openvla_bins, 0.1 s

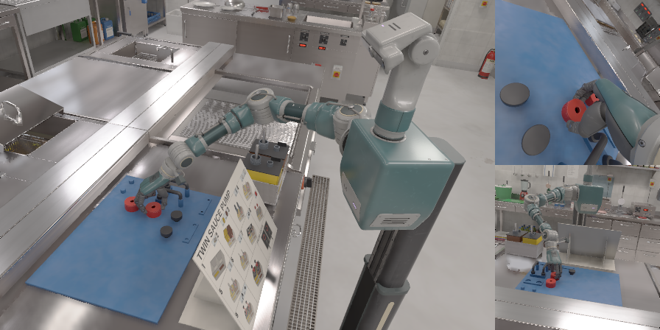R -325 148 1253, -7 82 56, -95 11 -28, 44, tips 15 17 124, 24 75 125, 6 77 125, -9 40 59, -21 39 54. Base. Camera 892, 8 -82 -57

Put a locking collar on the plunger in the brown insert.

129 121 123 128 128 128 78 128 128 128 128 128 128 128 128 128 128 128 128 128 128 128 128 128 128
